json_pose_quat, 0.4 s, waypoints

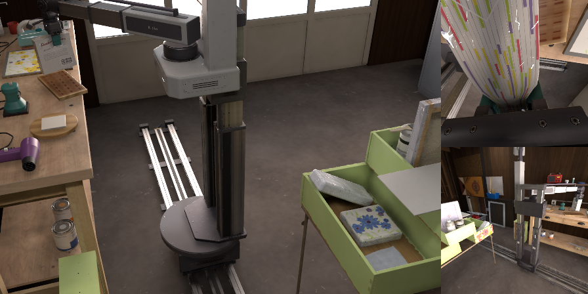R 552 -522 412, 0 0 -100, 33 -94 0, 27. Base. Camera 421 1778 1241, -24 -79 -56, -96 30 -1
{"arm": {"position": [0.552, -0.522, 0.412], "rotation": [0.002, -0.986, -0.168, 0.000], "gripper": 0.027}, "base": [0.000, 0.000, 0.000]}

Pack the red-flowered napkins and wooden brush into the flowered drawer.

{"arm": {"position": [0.551, -0.522, 0.455], "rotation": [0.002, -0.986, -0.169, 0.000], "gripper": 0.026}}
